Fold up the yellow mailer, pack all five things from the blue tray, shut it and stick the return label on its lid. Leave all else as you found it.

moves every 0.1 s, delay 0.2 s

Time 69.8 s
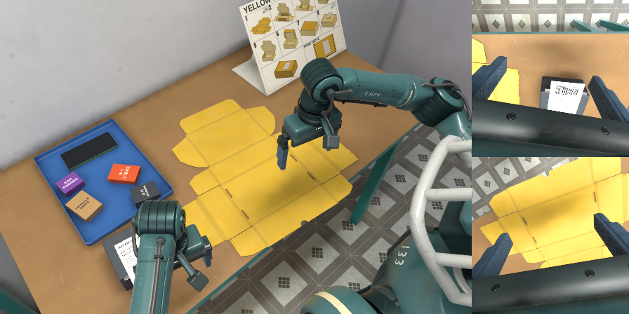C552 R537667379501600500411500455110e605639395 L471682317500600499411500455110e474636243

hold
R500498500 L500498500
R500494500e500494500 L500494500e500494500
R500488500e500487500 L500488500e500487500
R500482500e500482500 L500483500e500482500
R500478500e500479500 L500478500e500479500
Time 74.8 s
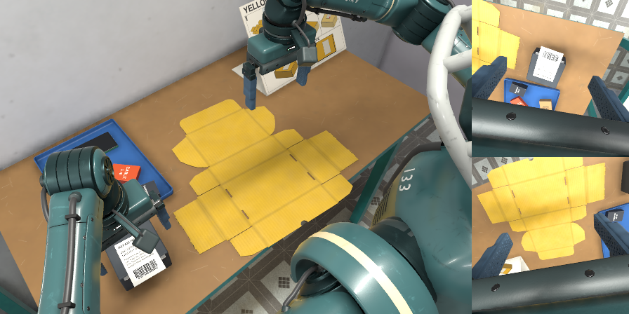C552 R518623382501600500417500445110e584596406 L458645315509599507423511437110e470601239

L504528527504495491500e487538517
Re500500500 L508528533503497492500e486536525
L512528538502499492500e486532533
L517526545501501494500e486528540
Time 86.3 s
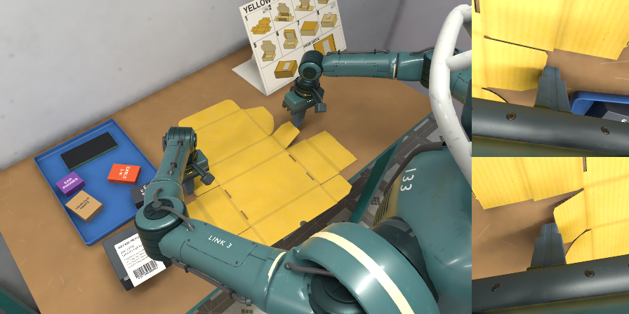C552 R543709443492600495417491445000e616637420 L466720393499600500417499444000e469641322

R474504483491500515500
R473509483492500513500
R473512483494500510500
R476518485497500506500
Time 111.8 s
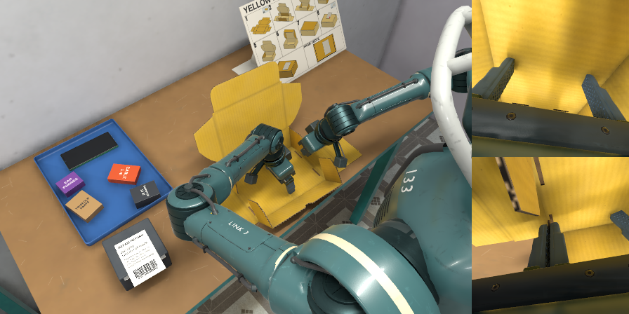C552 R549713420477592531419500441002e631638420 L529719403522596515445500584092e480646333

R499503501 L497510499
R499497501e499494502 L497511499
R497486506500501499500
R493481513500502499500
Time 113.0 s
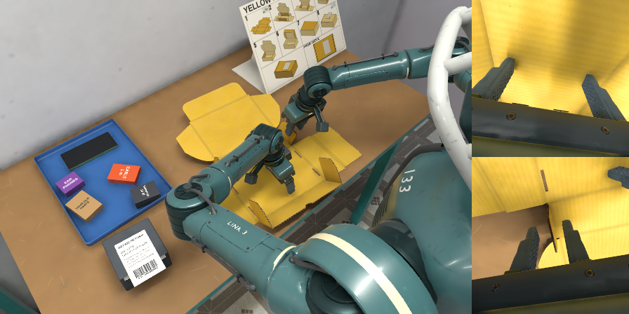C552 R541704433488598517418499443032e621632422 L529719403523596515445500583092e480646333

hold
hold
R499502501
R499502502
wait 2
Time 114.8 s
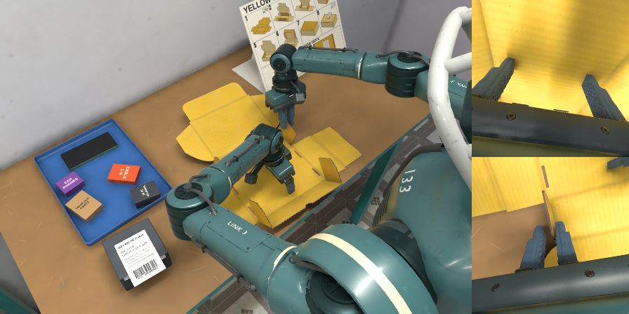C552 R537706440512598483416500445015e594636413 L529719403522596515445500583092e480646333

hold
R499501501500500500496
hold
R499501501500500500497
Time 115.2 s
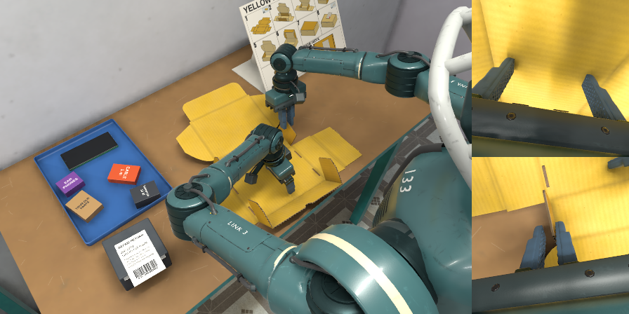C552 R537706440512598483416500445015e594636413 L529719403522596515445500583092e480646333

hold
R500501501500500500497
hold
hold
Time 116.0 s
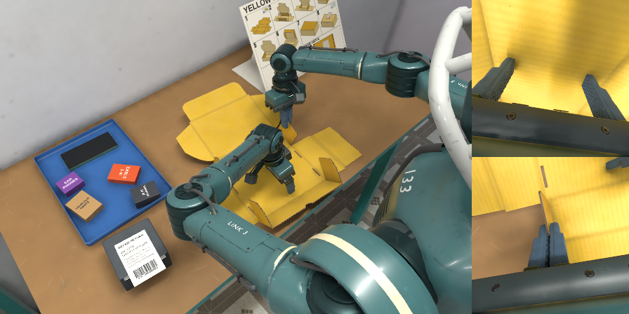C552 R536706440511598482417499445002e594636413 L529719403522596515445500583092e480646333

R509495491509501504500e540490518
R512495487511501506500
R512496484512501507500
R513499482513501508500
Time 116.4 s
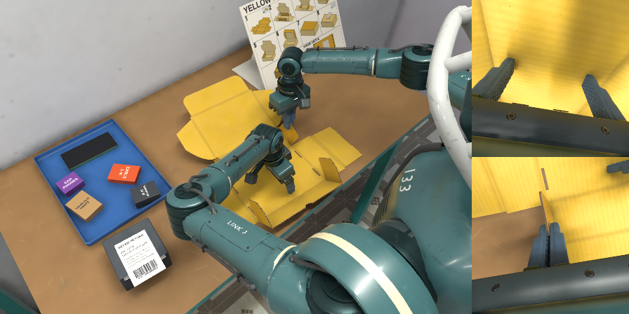C552 R539705437506600492417500445003e602634417 L529719403523596515445500584092e480645333

R513502482513501508500
R513505482513500508500
R513508482513500507500
R512512482511500506500
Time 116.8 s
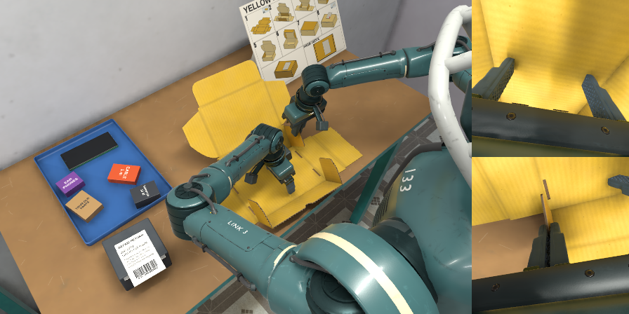C552 R543705430491599514416500445003e620631422 L529719403523596514445500584092e480645333

R512516482509500506500e514506499
R511520483504500503500
R511524484500500500506
R508521489498501498506
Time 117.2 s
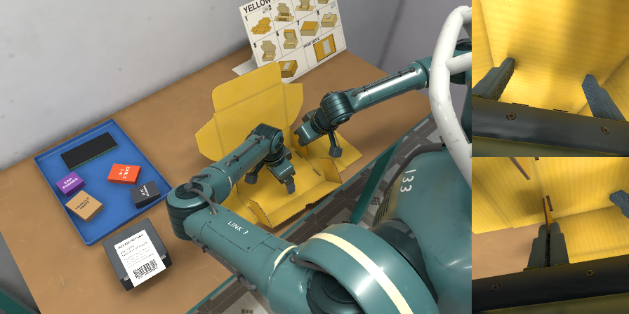C552 R548708424478592533417500445003e628633422 L529719403523596514445500584092e480646333

R504513495
R502509498
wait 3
L496490499499498501488
L496469497
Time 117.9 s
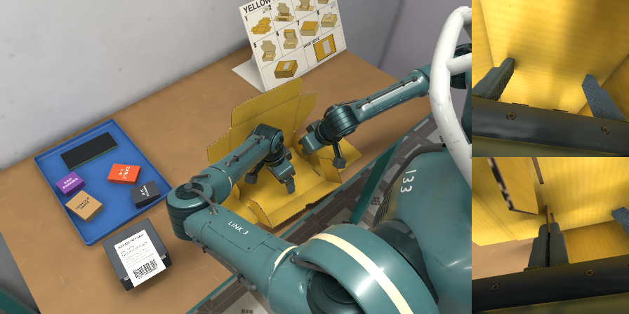C552 R550712420479592533416500445002e630636421 L529719403523596514445500584092e480646333

L497460488499498504500e486474497
R502509498498500499500 L496470473498499509500e485473494
L495481462497499512500
L493489454497499513500
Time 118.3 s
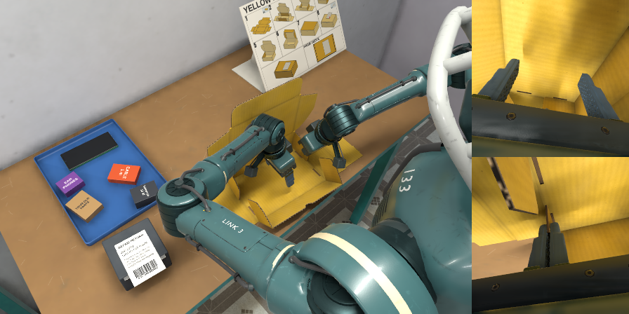C552 R550712420479592533416500445002e630636421 L528708400519597514444499583080e476639332

L488493453497500513500
L481495456497500511500
L470498463497500506500
L463501473498500502500e478492465
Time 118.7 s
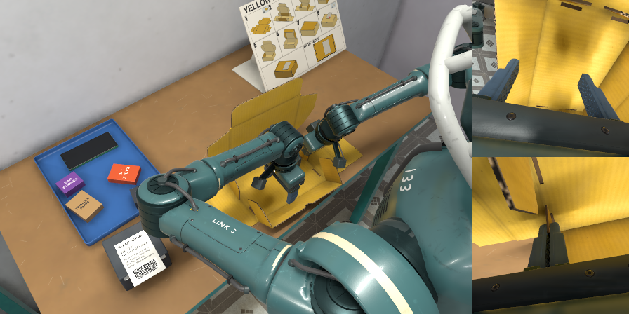C552 R550712420479592533416500445002e630636421 L525702381500599511444491582080e470632327

L468502494e486493477
L478502514e498496497
L483502525
L482504528498499499500
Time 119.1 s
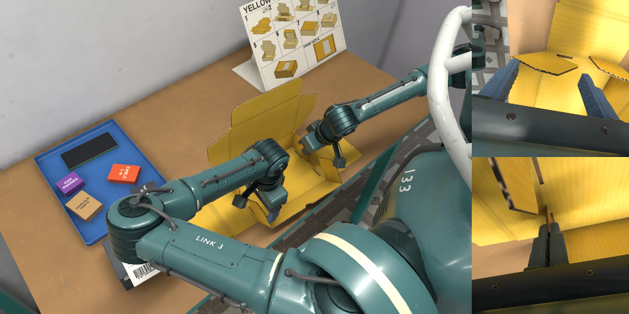C552 R550712420479592533416500445002e630636421 L511701370495599509444490582080e462628315

L481512529496499497500
L482518526494500496500
L490518514495500498500
L496515504
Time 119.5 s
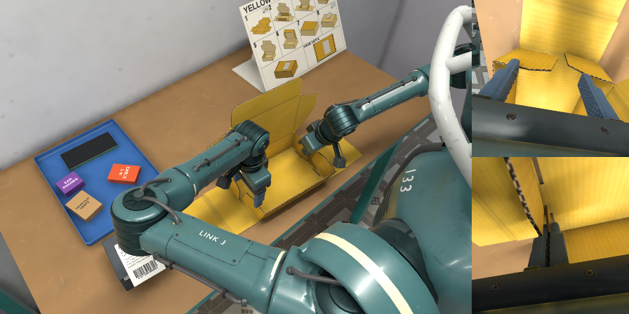C552 R550712420479592533416500445002e630636421 L504701381498600504444496583080e464628319

L498514501
hold
hold
R502509498498500498518
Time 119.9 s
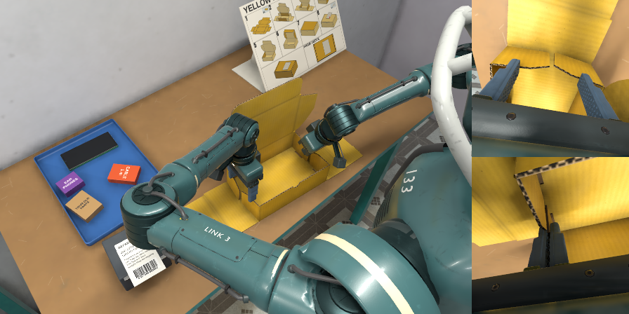C552 R550712420479592533416500445002e630636421 L502703384500600500444500583079e466629322

hold
hold
hold
hold
hold
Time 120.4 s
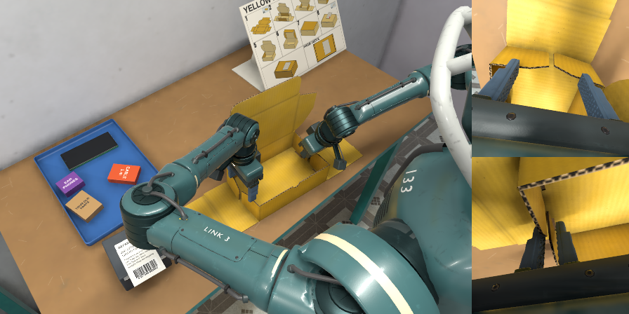C552 R551714420480593532416501445020e629637421 L502703385500600500444500583080e466629322

R499489501
R501467500
R511460504497500498500
R527470514492500495500
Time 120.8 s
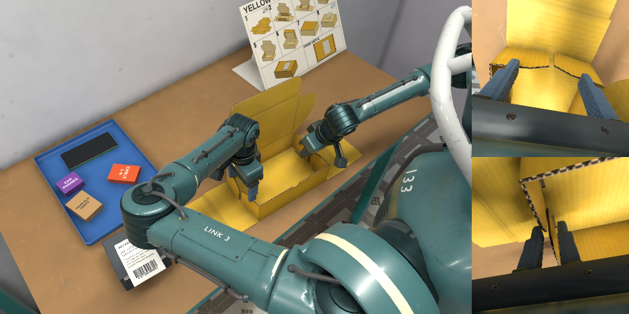C552 R551710419480593531416501445020e630636421 L502703385500600500444500583080e466629322

R538486522488500492500e534481498
R543498526486500491500e532484496
R543508527487499492500
R541517528490499493500
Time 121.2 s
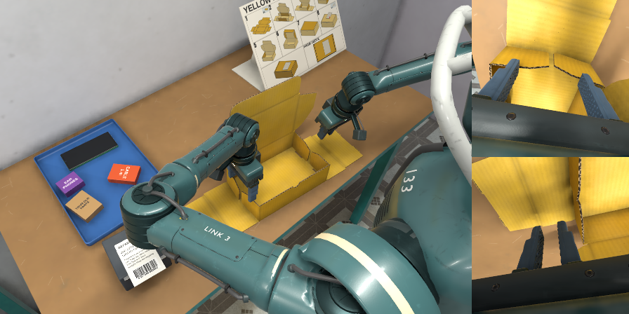C552 R564698426488597519416500445020e641627422 L502703385500600500444500583080e466629322

R539524528491500494500
R539526527492500494500
R530520520494500495500
R513510510
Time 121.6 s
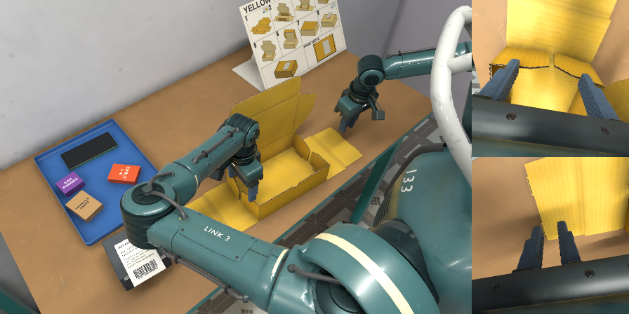C552 R582706437497600503417499445020e651626419 L502703385500600500444500583080e466629322

hold
hold
hold
hold
R498501502
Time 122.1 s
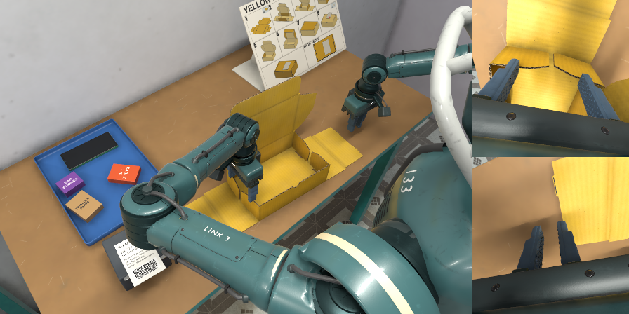C552 R588710441500600500417500444020e654628418 L502703385500600500444500583080e466629322

hold
hold
hold
R498522499500500500480
R498540498
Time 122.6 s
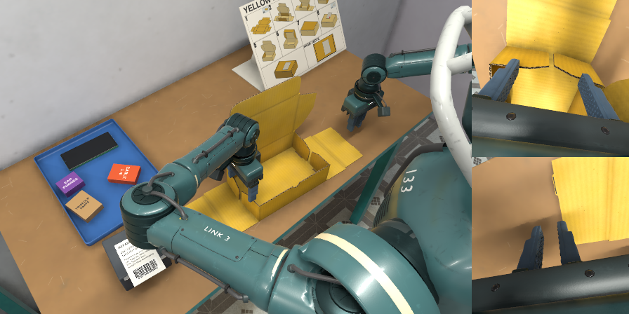C552 R588710441500600500417500444020e653628418 L502703385500600500444500583080e466629322

R499534499
R498518500e494505501
R495508498e494500502
R492505496
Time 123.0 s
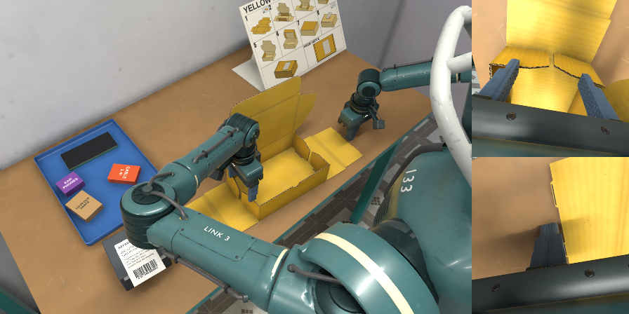C552 R587722440500600500417500445000e651633418 L502703385500600500444500583080e466629322

R491505495
R492504496499500501500
R494500497
R495495498
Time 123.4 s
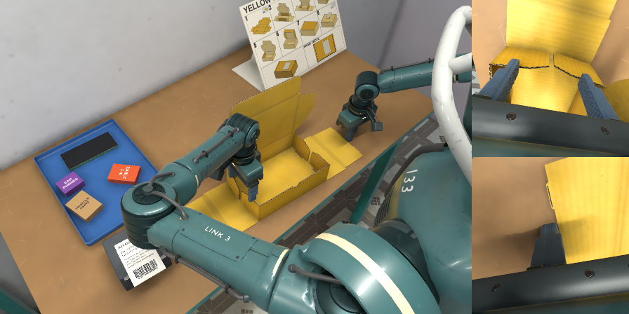C552 R586722440501600501417501445000e649632419 L502703385500600500444500583080e466629322

R494488498
R492485497
R490484496
R491486496
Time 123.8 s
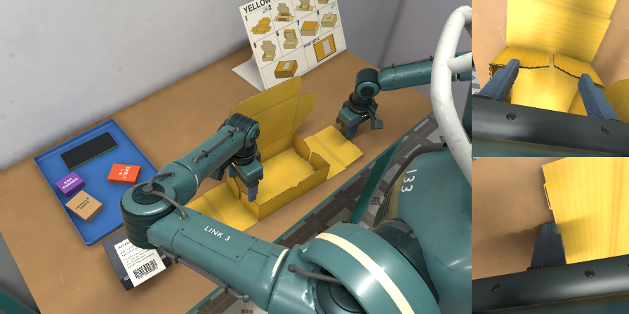C552 R586718439501600501416501445000e649631419 L502703385500600500444500583080e466629322

R498497500
R506510505
R506520506
R503523504
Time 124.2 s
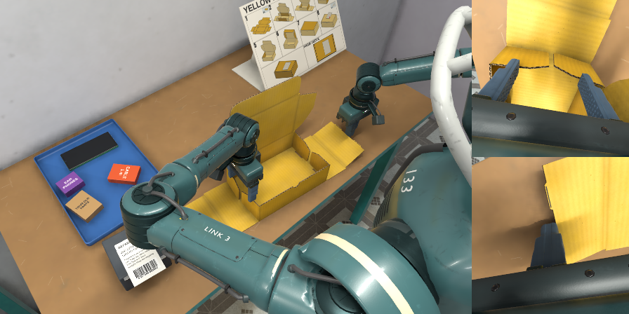C552 R585715439501600501417501445000e650630419 L502703385500600500444500583080e466629322

R497515500
R492503497
R491488495
R489477494499500501500e501488502
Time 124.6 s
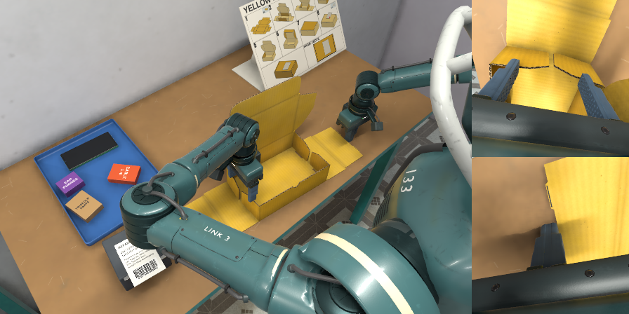C552 R586722439500600500417500445000e650633418 L502703385500600500444500583080e466629322

R486478492496499506500
R485485492492499512500
R485491492490500516500
R485496492489500517500
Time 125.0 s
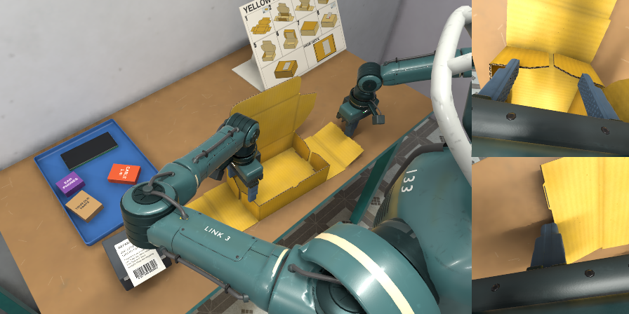C552 R584713438496600498417495445000e651630419 L502703385500600500444500583080e466629322

R484498491488499517500
R485500491488499517500
R484503490489499517500
R484505490489499517500
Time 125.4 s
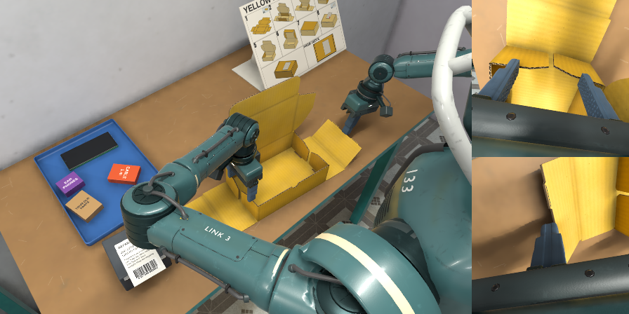C552 R580709436473595482421467448000e658630416 L501703385499600500444500583080e466629322

R483507489488499517500
R486504494490500515500
R490510495493500511500
R492520496496500506500
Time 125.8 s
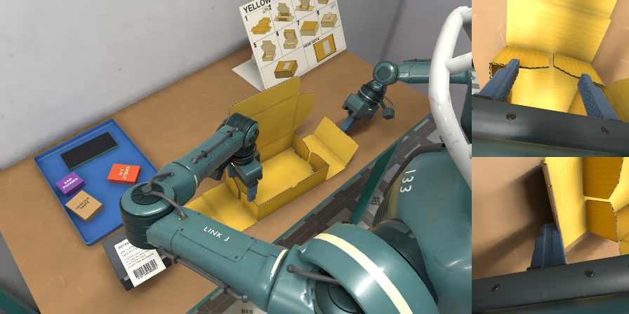C552 R574710432451581467433441455000e660635414 L501703385500600500444500583080e466629322

R493524496498500503500
R495523497e491509501
R496513498
R495501498500500499500
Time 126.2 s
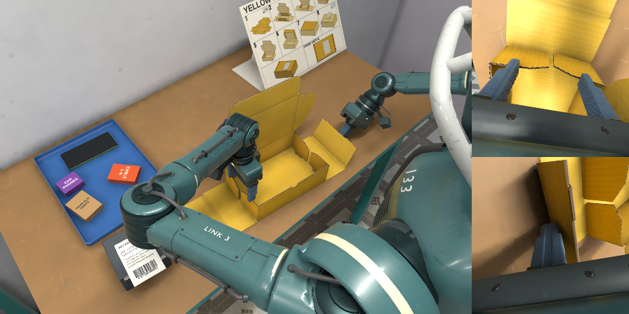C552 R572718430444574464438433459000e658642413 L501703385499600500444500583080e466629322

R493489497502500496500
R491480496503499494500
R487478493502499496500
R486481492
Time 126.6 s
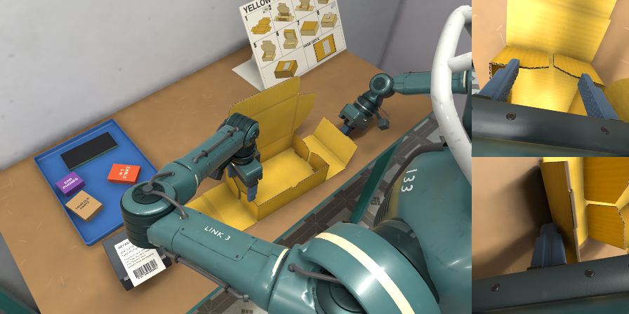C552 R571716429447577465436436458000e657641414 L501703385499600500444500583080e466629322

R490490495
R494497498
hold
hold
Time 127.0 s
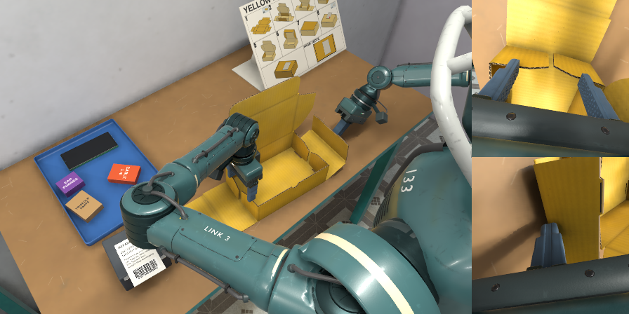C552 R568709427449579466434439456000e657637415 L501703385499600500444500583080e466629322

R497502500500500500540
R497502500500500500540
R497502500500500500540
R497502499500500500533
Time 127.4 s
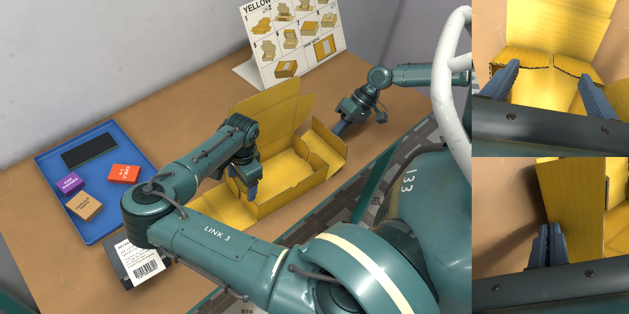C552 R568709427449579466434439456007e657636415 L501703385499600500444500583080e466629322

hold
hold
hold
hold
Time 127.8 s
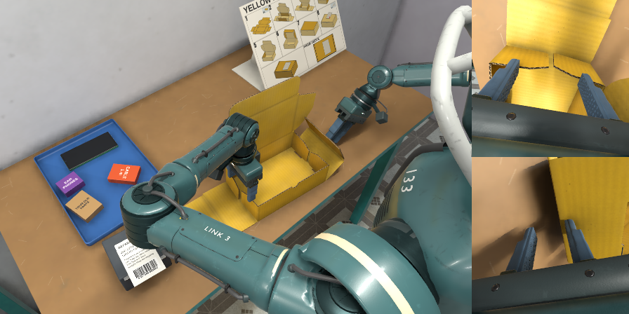C552 R567709427448579466435438456043e658636415 L501703385499600500444500583080e466629322

R497502499
R488496493501500497500
R477490487503500494500
R471491483504500492500
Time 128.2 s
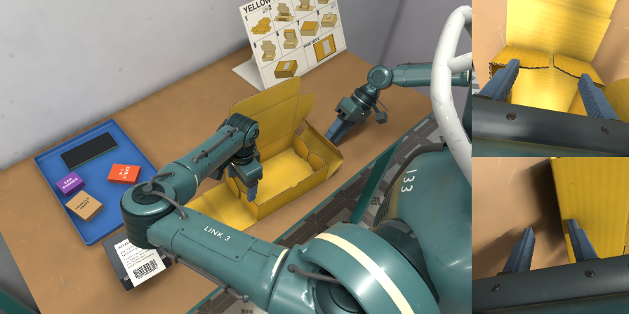C552 R567708427448579467435438456044e658636415 L501703385499600500444500583080e466629322

R472496483505500490500e473489512
R476502486507500488500
R482507490509500486500
R487510493511501486500
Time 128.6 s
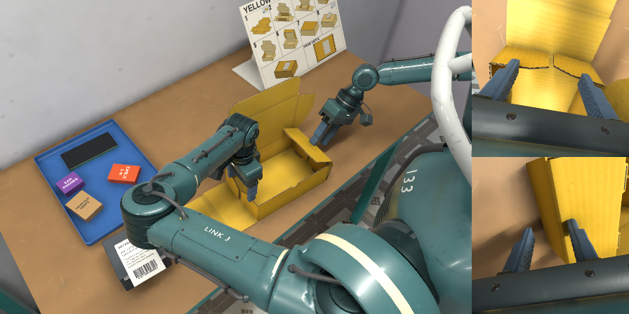C552 R555703419458586472428449452045e650633419 L501703385500600500444500583080e466629322

R490512495512501486500
R494513498514502488500
R496513499515502490500
R498512500516502492500
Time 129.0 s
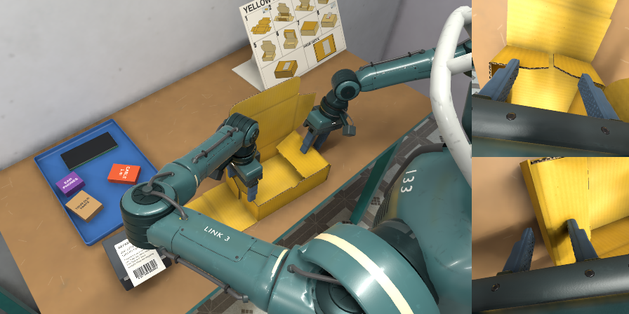C552 R551706416475596488420473447045e637629422 L501703385500600500444500583080e466629322

R500512502518502495500
R500511503518501498500
R500510503518501501500e490501500 L499513500
R500510504517501505500 L499506500
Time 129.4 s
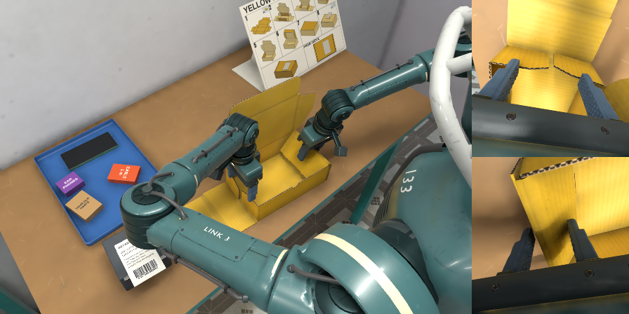C552 R550711415484598513417494445045e628629423 L502703385500600500444500583080e466629322

R500511505515500508500 L499500500
R501510506513500508500 L500499500
R503507505512501507500
R502504503507501504500
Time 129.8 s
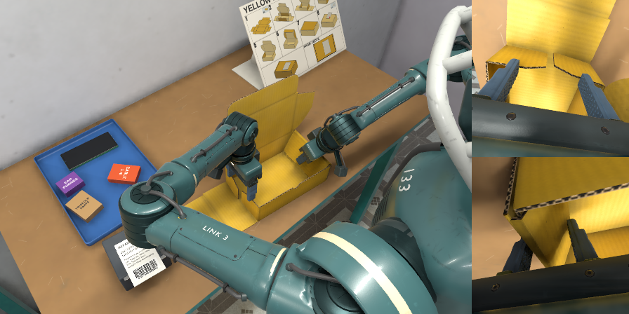C552 R550715417476590536417500444045e626632422 L501702385500600500444500583080e466629322

R501502501502500501500
R500501501
R500501501500500500500
R500501500500500500465
hold
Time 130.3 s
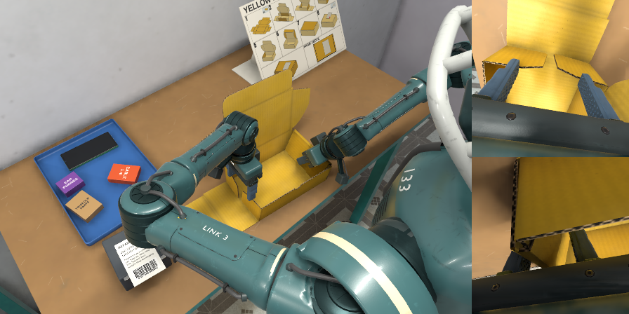C552 R551716418471585544417500445045e628635421 L501702385500600500444500583080e466629322

hold
R500501501
R499501500
hold
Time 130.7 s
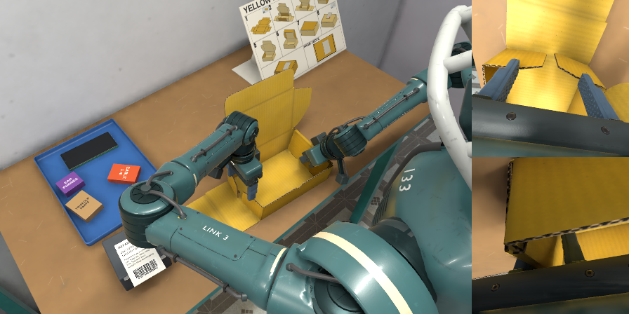C552 R551716418471585544416500445023e628635421 L501702385500600500444500583080e466629322

hold
R499503499
hold
hold
R499504499
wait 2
